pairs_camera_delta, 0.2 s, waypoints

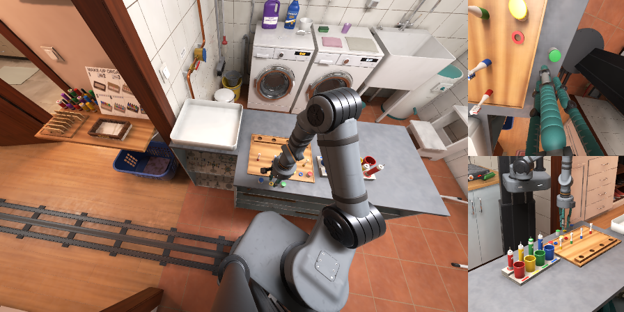R 219 135 839, 0 50 86, 77 55 -32, 32. Base. Camera 839, 0 -50 -87

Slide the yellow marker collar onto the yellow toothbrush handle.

position x=-9 y=+3 z=+4 rotation rx=+0.1 ry=-0.1 rz=+0.1 | base forward=+0 left=+0 turn_left=+0.0
